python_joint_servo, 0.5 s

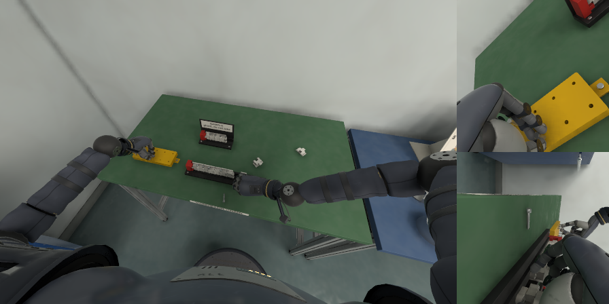R joints 73 36 -127 112 -38 -24 44, 438 -15 33, 72 25 -64, -33 94 0, 26, tips 15 20 125, 15 77 125, 6 44 73, -10 41 64, -21 39 59. L joints 3 53 -11 101 43 -53 11, 508 401 44, 2 4 -100, -99 12 -2, 2, tips 15 -36 124, 24 -52 126, 6 -53 126, -10 -40 66, -21 -39 59. Torso joints 768. Base. Head 7 54. Camera 123 8 650, 59 7 -81, 12 -99 0
right.servo_j([1.281, 0.631, -2.213, 1.947, -0.660, -0.412, 0.776])
right.gripper.move(0.026)
right.move_thumb(0.015, 0.020, 0.125)
right.move_index(0.015, 0.077, 0.125)
right.move_middle(0.006, 0.044, 0.073)
right.move_ring(-0.010, 0.041, 0.064)
right.move_little(-0.021, 0.039, 0.059)
left.servo_j([0.047, 0.932, -0.198, 1.759, 0.758, -0.925, 0.188])
left.gripper.move(0.002)
left.move_thumb(0.015, -0.036, 0.124)
left.move_index(0.024, -0.052, 0.126)
left.move_middle(0.006, -0.053, 0.126)
left.move_ring(-0.010, -0.040, 0.066)
left.move_little(-0.021, -0.039, 0.059)
torso.move(0.768)
base.move(0.000, 0.000, 0.000)
head.move(0.115, 0.936)

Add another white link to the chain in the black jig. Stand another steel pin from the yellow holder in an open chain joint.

right.servo_j([1.296, 0.534, -2.227, 1.912, -0.607, -0.456, 0.787])
right.gripper.move(0.024)
right.move_index(0.015, 0.074, 0.125)
right.move_ring(-0.010, 0.040, 0.065)
right.move_little(-0.021, 0.039, 0.060)
left.servo_j([0.049, 0.946, -0.189, 1.780, 0.769, -0.946, 0.198])
left.gripper.move(0.000)
left.move_thumb(0.015, -0.040, 0.123)
left.move_index(0.023, -0.048, 0.124)
left.move_middle(0.006, -0.050, 0.124)
left.move_ring(-0.010, -0.040, 0.063)
left.move_little(-0.021, -0.039, 0.056)
torso.move(0.769)
